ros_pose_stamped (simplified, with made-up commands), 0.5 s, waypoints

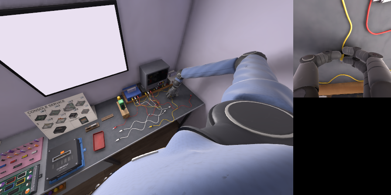R 619 -649 7, 9 -3 -100, 23 97 -1, 2, tips 0 -14 159, 15 10 160, -15 12 160. Base. Head -29 52. Camera 122 -47 925, 54 -29 -79, -48 -88 0
pose: {position: {x: 0.6188, y: -0.6485, z: 0.0070}, orientation: {x: 0.118, y: 0.992, z: -0.010, w: 0.049}}
gripper: {position: 0.0023}
thumb: {thumb_x: 0.0000, thumb_y: -0.0138, thumb_z: 0.1588}
index: {index_x: 0.0152, index_y: 0.0096, index_z: 0.1602}
middle: {middle_x: -0.0152, middle_y: 0.0125, middle_z: 0.1603}
base: {forward: 0.0000, left: 0.0000, turn_left: 0.000}
head: {pan: -0.499, tilt: 0.901}

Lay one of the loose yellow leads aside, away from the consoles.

pose: {position: {x: 0.6147, y: -0.6552, z: 0.0211}, orientation: {x: 0.249, y: 0.967, z: -0.015, w: 0.046}}
gripper: {position: 0.0000}
thumb: {thumb_x: 0.0000, thumb_y: 0.0034, thumb_z: 0.1472}
index: {index_x: 0.0152, index_y: -0.0030, index_z: 0.1516}
middle: {middle_x: -0.0152, middle_y: -0.0027, middle_z: 0.1521}
head: {pan: -0.501, tilt: 0.900}
